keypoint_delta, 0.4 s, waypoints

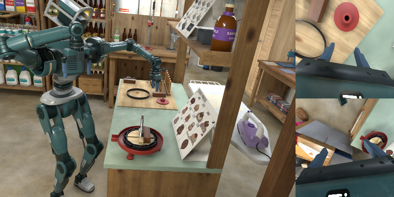R -303 389 1095, 0 100 0, 74 0 67, 110. L 117 664 1686, 7 100 1, 39 -2 -92, 60. Base. Camera 798, 4 41 91, 100 -9 0

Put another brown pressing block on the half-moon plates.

R500500500 L503509615507497495546496506 B500500500
